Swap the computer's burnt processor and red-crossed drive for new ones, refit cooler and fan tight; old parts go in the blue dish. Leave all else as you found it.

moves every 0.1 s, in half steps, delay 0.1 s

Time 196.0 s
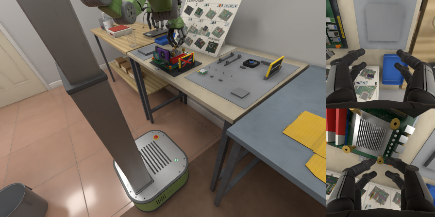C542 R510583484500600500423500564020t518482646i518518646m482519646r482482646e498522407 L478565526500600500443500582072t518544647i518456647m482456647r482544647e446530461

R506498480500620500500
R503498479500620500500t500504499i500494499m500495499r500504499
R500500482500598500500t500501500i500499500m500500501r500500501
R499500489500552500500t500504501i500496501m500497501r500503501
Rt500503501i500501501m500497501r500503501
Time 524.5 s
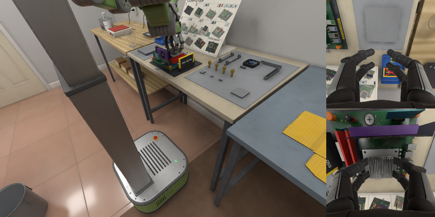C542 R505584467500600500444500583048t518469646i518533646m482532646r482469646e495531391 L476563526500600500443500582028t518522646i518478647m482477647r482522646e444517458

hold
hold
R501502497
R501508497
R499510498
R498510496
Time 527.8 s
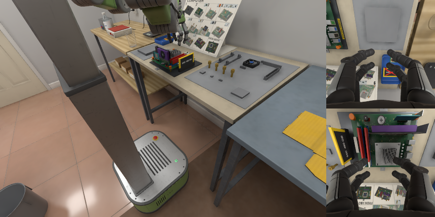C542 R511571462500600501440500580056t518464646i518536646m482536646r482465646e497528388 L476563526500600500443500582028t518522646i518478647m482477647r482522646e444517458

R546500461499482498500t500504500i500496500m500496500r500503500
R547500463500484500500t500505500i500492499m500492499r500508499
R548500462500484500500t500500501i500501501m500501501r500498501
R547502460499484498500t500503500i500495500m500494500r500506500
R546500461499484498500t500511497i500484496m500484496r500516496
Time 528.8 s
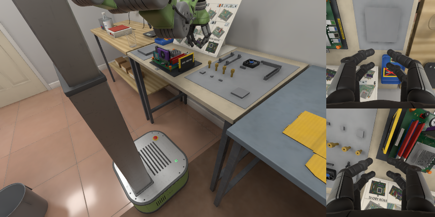C542 R537572443500600500419500558029t518476646i518521646m482521646r482480646e503529376 L476563526500600500443500582028t518522646i518478647m482477647r482522646e444517458

R547508463500488500500t500509497i500488496m500487496r500513495
R545516463499490498500t500501500i500500501m500500501r500501500
R536530470t500504499i500496499m500496499r500504499
R526542476t500498502i500506502m500506502r500493503
R514542487
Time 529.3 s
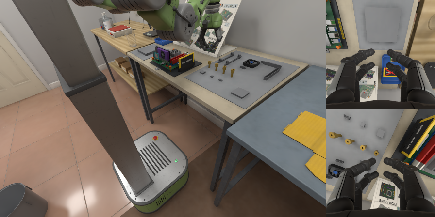C542 R548576434500600500413500550017t518482645i518515645m482514645r482487645e505530372 L476563526500600500443500582028t518522646i518478647m482477647r482522646e444517458

R506536493
R500522496
hold
hold
R499498498500500500500
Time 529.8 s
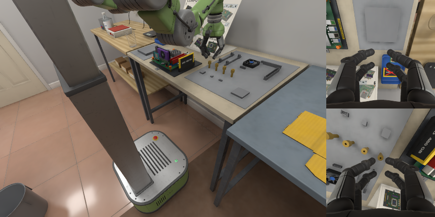C542 R550584432501600500413501550022t518481647i518519646m482518646r482482647e505533371 L476563526500600500443500582028t518522646i518478647m482477647r482522646e444517458

hold
hold
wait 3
R501512497
R501526497
R501528497
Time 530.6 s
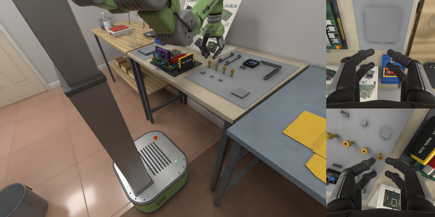C542 R550585432501600500413501550022t518481647i518519646m482518646r482482647e505533371 L476563526500600500443500582028t518522646i518478647m482477647r482522646e444517458

R499522498
R499514498
hold
hold
hold
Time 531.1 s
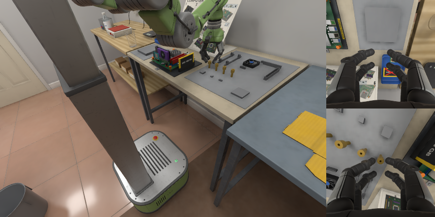C542 R550590432500600500413501550022t518481647i518519646m482518646r482482647e505535371 L476563526500600500443500582028t518522646i518478647m482477647r482522646e444517458

Rt500505500i500496500m500496500r500505500
hold
Rt500505500i500496500m500496500r500505500
Rt500504500i500496500m500496500r500503500
Rt500502499i500498499m500498499r500503499
Rt500507497i500490496m500491496r500510496
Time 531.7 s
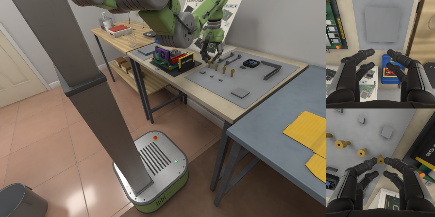C542 R550590432501600500413501550013t518486647i518515647m482513646r482487647e505535370 L476563526500600500443500582028t518522646i518478647m482477647r482522646e444517458

Rt500512494i500483492m500485493r500516492
Rt500513494i500481492m500485493r500516492
Rt500513494m500488495
hold
hold
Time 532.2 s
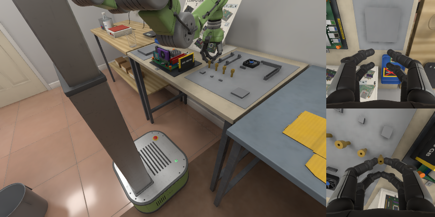C542 R550590432501600500413501550010t518488646i518513646m482506643r482495643e504535370 L476563526500600500443500582028t518522646i518478647m482477647r482522646e444517458

R500486496
R500470496
R499456498500502500500
R497446499
R496436502500504500500
R493430503
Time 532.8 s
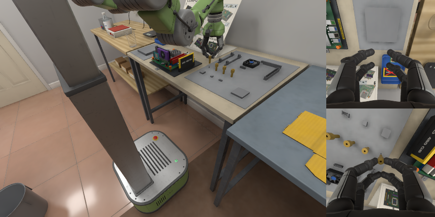C542 R550582432501600500414501551010t518488646i518513646m482506643r482495643e505533371 L476563526500600500443500582028t518522646i518478647m482477647r482522646e444517458

R480440509501504502500
R466456516501504502500
R448474527498504501500
R433486536498504501500
R418494545500506500500
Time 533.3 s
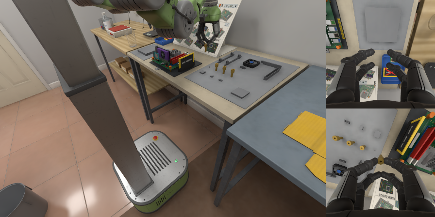C542 R544568436501600500416500554010t518488646i518513646m482506643r482495643e504528373 L476563526500600500443500582028t518522646i518478647m482477647r482522646e444517458

R407496551500506500500
R401496553501506502500
R403496552501506502500
R413496545501506502500
R426498539501506502500
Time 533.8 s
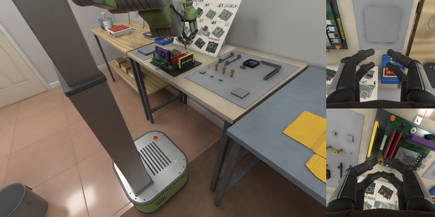C542 R520567450501600500419501558010t518488646i518513646m482506643r482495643e498528379 L476563526500600500443500582028t518522646i518478647m482477647r482522646e444517458

R443506529
R460516519
R477526508
R491528504
R496518500
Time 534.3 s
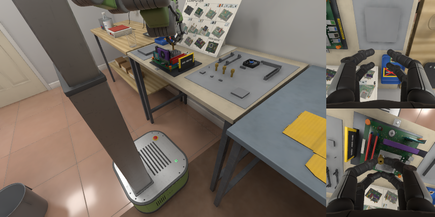C542 R506571457501600499420501561010t518488646i518513646m482506643r482495643e495530384 L476563526500600500443500582028t518522646i518478647m482477647r482522646e444517458

R498506496
hold
hold
hold
hold
hold
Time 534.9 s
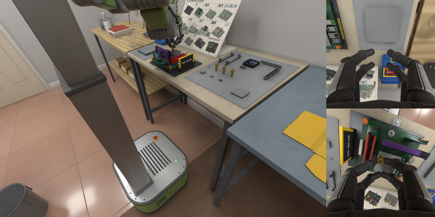C542 R505573458500600500420500560010t518488646i518513646m482506643r482495643e494531384 L476563526500600500443500582028t518522646i518478647m482477647r482522646e444517458

R501514497
R503526496
R503528496
R501522497
R499512498
R499504498
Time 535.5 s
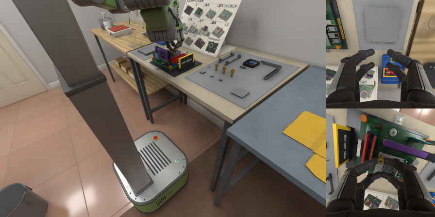C542 R506579458500600500420500560010t518488646i518513646m482506643r482495643e494533383 L476563526500600500443500582028t518522646i518478647m482477647r482522646e444517458

hold
hold
hold
R500502496
R500506496
R499508498
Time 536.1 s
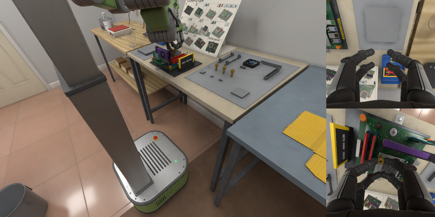C542 R506580458500600500420500560010t518488646i518513646m482506643r482495643e494533383 L476563526500600500443500582028t518522646i518478647m482477647r482522646e444517458

R499508498
R501508497
R501508497
R499508498
R498508496
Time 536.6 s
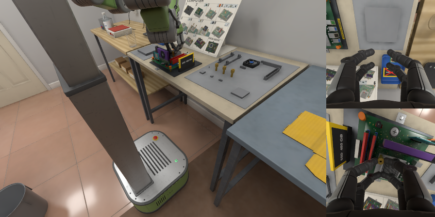C542 R506582458500600500420500560010t518488646i518513646m482506643r482495643e494534383 L476563526500600500443500582028t518522646i518478647m482477647r482522646e444517458

hold
R499498498
hold
hold
hold
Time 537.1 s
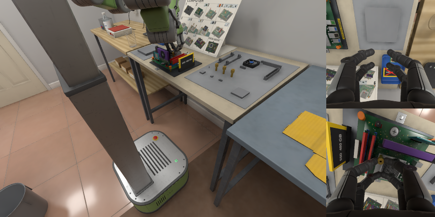C542 R506583458500600500420500560009t518488646i518513646m482506643r482495643e494534383 L476563526500600500443500582028t518522646i518478647m482477647r482522646e444517458

hold
hold
R504498489502548499500
R506496484503598501500
R507496481501620502500
R504498480498612501500t500510496i500486494m500491496r500509496
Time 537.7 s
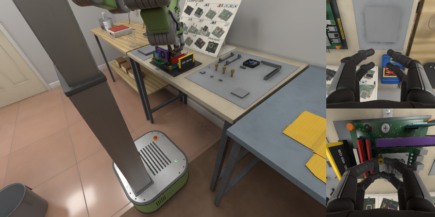C542 R507583456500600501454499589009t518488646i518513646m482506643r482495643e494535381 L476563526500600500443500582028t518522646i518478647m482477647r482522646e444517458

R501498488500572500500t500503499i500495498m500497499r500503499
R499498494500528500500t500499500i500501500m500501500r500499500
Rt500499500m500501500
Rt500499500i500502500m500502500r500499500
Rt500498500i500502500m500502500r500498500
Rt500497500i500503500m500503500r500497500
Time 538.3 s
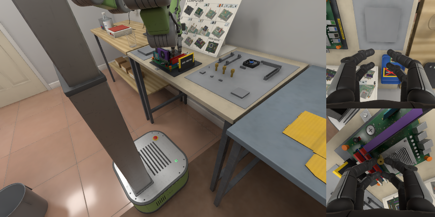C542 R507583454500600500496500600014t518486647i518516646m482508644r482493644e494537380 L476563526500600500443500582028t518522646i518478647m482477647r482522646e444517458

Ri500501500
Rm500505501r500494501
Rt500499500i500500501m500506502r500493502
R500498500500492500500i500501500m500506502r500493502
R498498505502452499500t500499500i500501500
R494498511502406499500t501500500i500499500r500498501
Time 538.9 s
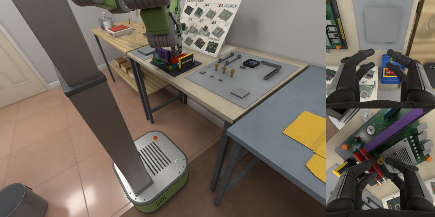C542 R507583454500600500494500600019t518482647i518518647m482515646r482485646e495536380 L476563526500600500443500582028t518522646i518478647m482477647r482522646e444517458

R491498513500384500500t500504499i500494499m500495499r500505499
R490498511500388500500t500502500i500499500m500499500r500501500
R494498505500430500500t500504500i500496500m500497500r500504500
R497500499500482500500t500502499i500496499m500497499r500503499
R505498491500546500500t500508497i500488496m500489496r500511496
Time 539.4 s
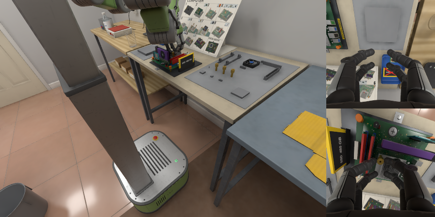C542 R505582457500600500422500562014t518485646i518515646m482515646r482485646e494534382 L476563526500600500443500582028t518522646i518478647m482477647r482522646e444517458

R509498487500594500500t500512495i500482492m500483493r500517493
R509498482500616500500t500512495i500482492r500515494
R507498481502612499500t500508497i500487495m500493497r500507497
R502498486502572499500t500503499i500496498m500499499r500501499
R499498494500520500500t500499500i500501500m500502500r500498500
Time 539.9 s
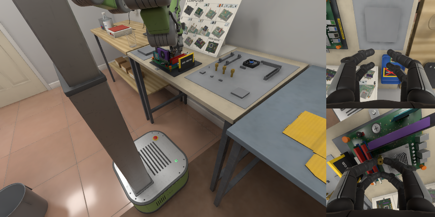C542 R507583455500600500484500599010t518487646i518513646m482506643r482494643e494536380 L476563526500600500443500582028t518522646i518478647m482477647r482522646e444517458

R498498505500454500500t500498500i500502500m500503500r500497500
R497498512500406500500t500500499i500499500m500501500r500499500
R493500512500384500500t500500499i500499500r500499500
R490498511500388500500t500498501i500501501m500505504r500496504
R492498506500428500500t500501500i500496499m500503502r500498502
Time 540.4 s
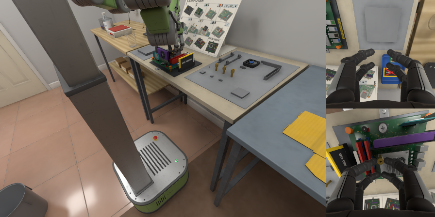C542 R506582456500600500443500582014t518485645i518515646m482508643r482492643e494535381 L476563526500600500443500582028t518522646i518478647m482477647r482522646e444517458

R497498499500480500500t500507498i500488495m500494498r500507498
R505500491500546500500t500513495i500480491m500484493r500516492
R509498487500594500500t500512495m500485493r500515493
R509498481500618500500t500512495i500481492
R506498480500612500500t500509496i500486494m500491496r500509496
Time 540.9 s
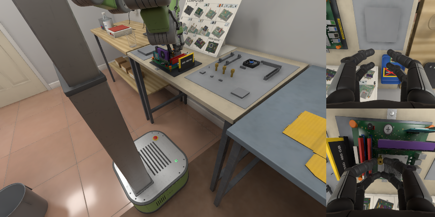C542 R506583456500600500446500584010t518487645i518512646m482506643r482495643e494535382 L476563526500600500443500582028t518522646i518478647m482477647r482522646e444517458

R502498486500570500500t500503499i500495498m500497499r500503499
R500498496500518500500t500499500i500500499m500501500r500499500
R498498505502456499500t500498500i500501500m500501500r500499500
R496498511502406499500t500500499i500499500m500499500r500501500
R493500512500382500500t500500499i500499500m500500499r500500499
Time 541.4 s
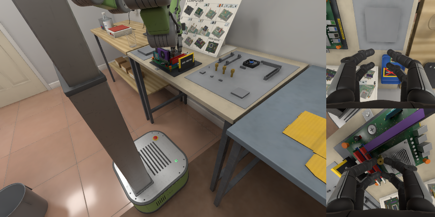C542 R507582455500600500482500598013t518485646i518515646m482508644r482493644e494536380 L476563526500600500443500582028t518522646i518478647m482477647r482522646e444517458

R490500511500386500500t500498501i500499500m500505502r500496502
R493498508500430500500t500503500i500492497m500498500r500503500
R497498499500482500500t500509497i500485494m500490496r500510496
R505498491500546500500t500512495i500482492m500484493r500516493
R508498485500594500500
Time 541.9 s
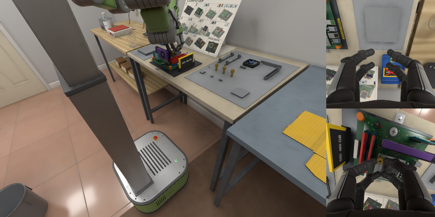C542 R506583458500600500422500562011t518486646i518513646m482507644r482494644e494534382 L476563526500600500443500582028t518522646i518478647m482477647r482522646e444517458

R509498481500618500500t501511496i500482492m500486494
R506498480500612500500t501509497i500486495m500490496r500510496
R502498486500572500500t500503499i500495498m500497498r500504498
R499498494500518500500t499499500i500500499m500501500r500500499
R497498504500454500500t499498500i500501500m500501500r500499500
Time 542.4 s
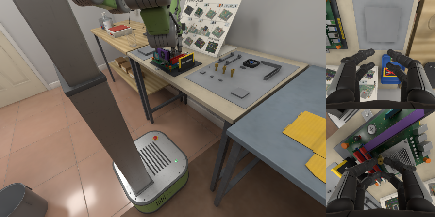C542 R507582454500600500495500600010t518487646i518513646m482506644r482495644e494537380 L476563526500600500443500582028t518522646i518478647m482477647r482522646e444517458

R494500511500406500500t500500499i500498500m500499500r500501500
R492500515500384500500t500500499i500499500m500500499r500501500
R490498511500388500500t501499501i500499500m500504502r500496502
R494498505502428499500t501504499i500493497m500497499r500503499
Rt501509497i500486494m500489496r500511495
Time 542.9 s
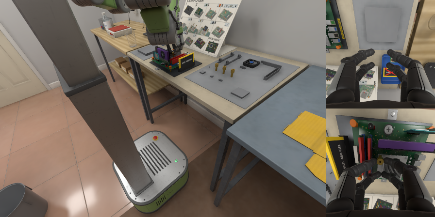C542 R506583457500600500428500570014t518485646i518515646m482509644r482493645e494535382 L476563526500600500443500582028t518522646i518478647m482477647r482522646e444517458

R499498498t500512495i500481491m500483492r500516491
Ri500482492m500486493r500514493
Rm500486493r500514493
hold
R500498496500508500500
R505498491500548500500t500511495
R509498487500594500500
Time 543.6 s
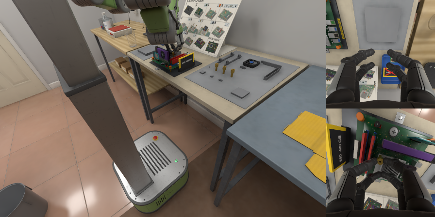C542 R505583458500600500422500563010t518487645i518512645m482506644r482495644e494535382 L476563526500600500443500582028t518522646i518478647m482477647r482522646e444517458

R509498482500616500500
R507498481500612500500t500508497i500487495m500489495r500511495
R502498486501570502500t500503499i500495499m500496499r500504499
R499498494500518500500t500499500i500501500m500501500r500499500
R498498505500454500500t500499500m500501500
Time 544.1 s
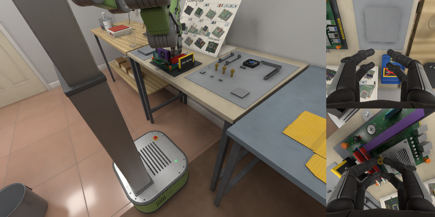C542 R507583454500600501494499600011t518486645i518513646m482507644r482495644e494537380 L476563526500600500443500582028t518522646i518478647m482477647r482522646e444517458

R497498512500406500500t500501500i500499499m500499499r500501499
R493500512500384500500t500500499i500499499m500500499r500501499
R490500511500388500500t500499501i500499500m500503502r500497502
R492498506500428500500t500504499i500492498m500496499r500504499
R497498499500482500500t500509497i500485494m500488495r500512495
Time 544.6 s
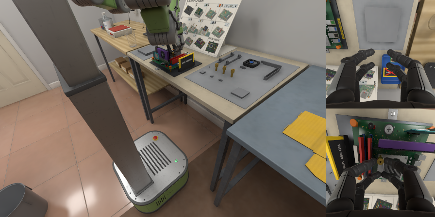C542 R506583457500600500428500569014t518485646i518515646m482509645r482493645e494535382 L476563526500600500443500582028t518522646i518478647m482477647r482522646e444517458

R504498489500546500500t500512495i500482492m500484492r500516492
R508498485500594500500
R509498481500616500500t500512495i500482492m500485493r500514493
R506498480500612500500t500508497i500487495m500489495r500511495
R502498486500572500500t500503499i500495499m500496499r500504499
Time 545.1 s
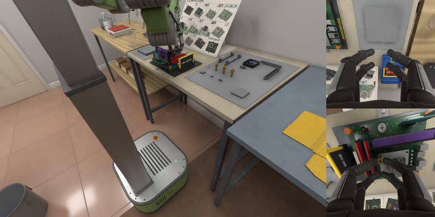C542 R507583456500600500465500594010t518487645i518512645m482506644r482495644e495536381 L476563526500600500443500582028t518522646i518478647m482477647r482522646e444517458

R499498494500518500500t500499500i500501500m500501500r500499500
R497498504500454500500t500498500m500501500
R494500511500406500500t500501499i500499499m500499499r500501499
R492500515500384500500t500500499i500499499m500500499r500501499
R490498511500388500500t500499501i500499500m500503501r500498501
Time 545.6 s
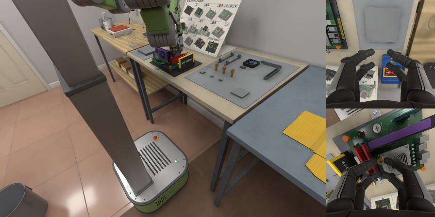C542 R507583456500600500463500593014t518485646i518515646m482508645r482494645e495536381 L476563526500600500443500582028t518522646i518478647m482477647r482522646e444517458

R494498505502428499500t500504499i500492498m500495499r500505499
R497498499502482499500t500510497i500485494m500488495r500512495
R505498491500546500500t500510496i500484493m500486494r500513493
R508498485500594500500t500505498i500491496m500494497r500506497
R509498482500616500500t501503498i500493497m500495498r500504498
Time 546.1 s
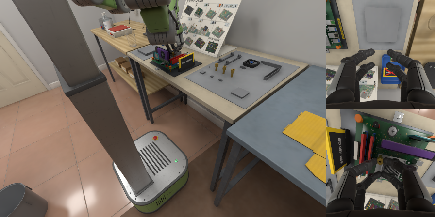C542 R506583457500600500430500571010t518487646i518513646m482507644r482495644e494535382 L476563526500600500443500582028t518522646i518478647m482477647r482522646e444517458

R507498481500612500500t501503499i500494498m500496499
R502498486500572500500t500501499i500498499m500498499r500502499
R499498494500518500500t499500500i500501500m500500499r500501500
R497500504500454500500t499499500m500501500r500499500
R494500511500406500500
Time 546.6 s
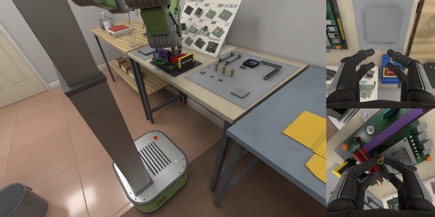C542 R507583454500600500494500600013t518486645i518514646m482508645r482494645e494537380 L476563526500600500443500582028t518522646i518478647m482477647r482522646e444517458

R492498515500382500500t500499500
R490498511501388502500t501499501m500502501r500498501
R494498505501430502500t501504499i500492497m500495498r500505498
R499498498502482499500t501510497i500485495m500488495r500510495
R505498491502544499500t500512495i500482492m500484492r500516492
